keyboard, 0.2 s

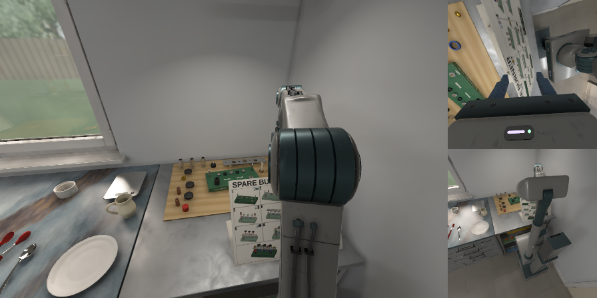R 202 325 472, 0 97 -25, -3 -25 -97, 60. Base. Camera 1547, 0 48 88, 100 0 0

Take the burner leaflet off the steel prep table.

> d9 f17 w21 k5 q6
